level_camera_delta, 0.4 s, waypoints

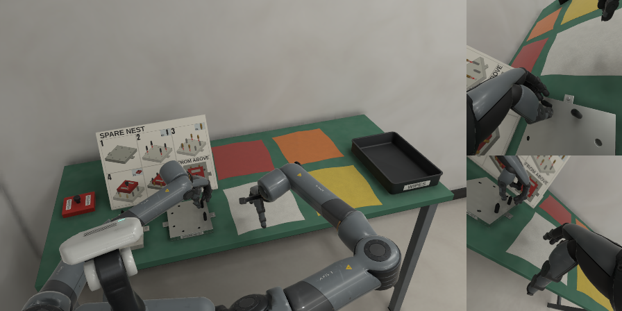R 38 858 887, 0 100 0, -19 0 98, 96, tips 17 -13 122, 29 106 123, 6 107 125, -18 107 121. L -165 908 1005, 0 100 0, -52 0 -85, 25, tips 16 -26 123, 25 -68 125, 6 -68 125, -13 -40 67. Base. Camera 1778, -3 58 82, 100 6 0

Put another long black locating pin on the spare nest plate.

R500500500 L497461499t500500500i500501500m500500500r500500499
